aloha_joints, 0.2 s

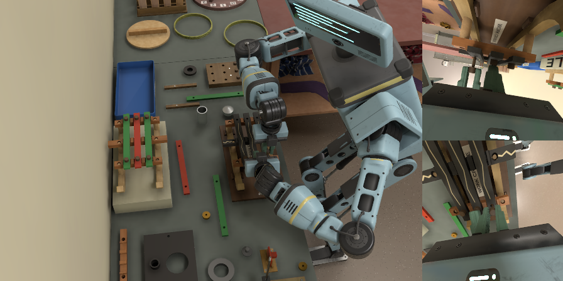R joints 110 -6 -84 96 83 -98 10, 366 115 122, 0 0 -100, -100 0 0, 13. L joints 69 62 -56 121 114 -47 -57, 406 121 112, 1 -88 -47, 100 0 1, 0. Torso joints 394. Base. Camera 660 1141 1459, -6 -63 -77, -99 11 -2
[1.207, 1.074, -0.974, 2.119, 1.983, -0.814, -0.988, 0.00, 1.919, -0.097, -1.462, 1.669, 1.445, -1.703, 0.178, 0.12, 0.394, 0.000, 0.000, 0.000]

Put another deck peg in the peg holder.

[1.214, 1.066, -0.995, 2.112, 1.948, -0.825, -0.965, 0.00, 1.966, -0.038, -1.423, 1.738, 1.507, -1.733, 0.194, 0.00, 0.393, 0.000, 0.000, 0.000]
